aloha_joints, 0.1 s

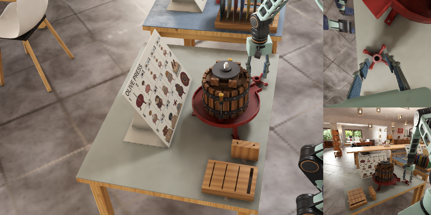R joints 26 43 -11 106 13 33 -153, 424 -276 54, 0 0 -100, 95 30 0, 56. Torso joints 317. Base. Camera 333 1192 1274, 25 -68 -69, -96 -27 -9
[0.458, 0.750, -0.191, 1.846, 0.234, 0.568, -2.676, 0.41, 0.317, 0.000, 0.000, 0.000]

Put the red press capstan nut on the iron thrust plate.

[0.474, 0.783, -0.177, 1.834, 0.239, 0.551, -2.683, 0.41, 0.317, 0.000, 0.000, 0.000]
